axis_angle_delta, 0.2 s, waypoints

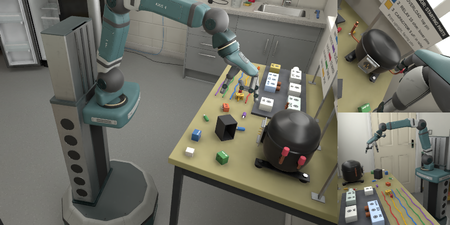R 569 -201 238, -2 -9 -100, 96 -26 0, 64, tips 15 -7 124, 15 100 125, 6 44 75. Base. Camera 443 -941 643, -11 82 -57, 98 17 5

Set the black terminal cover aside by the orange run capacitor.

position: -0.3 4.2 -3.3; rotation: -0.20 0.11 0.97 6.2; gripper: 6.4; thumb: 0.0 0.0 0.0; index: 0.0 0.0 0.0; middle: 0.0 0.0 -0.1
